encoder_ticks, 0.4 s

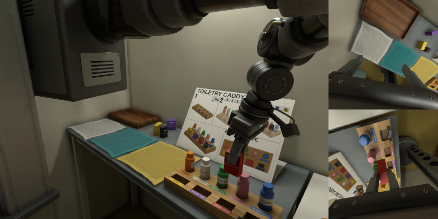R joints 88 110 -109 138 -66 -3 41, 197 -465 967, 7 25 -97, -96 28 0, 23. L joints 117 35 -116 107 -74 18 159, 512 273 1114, 0 0 -100, 0 -100 0, 110. Torso joints 826. Camera -291 -528 1219, 84 47 -27, 49 -87 -1
3053,3295,813,3621,1302,2010,2518,23,3377,2451,729,3266,1202,2251,3859,110,826

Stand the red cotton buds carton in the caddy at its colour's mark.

3047,3288,612,3573,1462,1908,2406,22,3375,2451,728,3267,1203,2248,3860,110,828
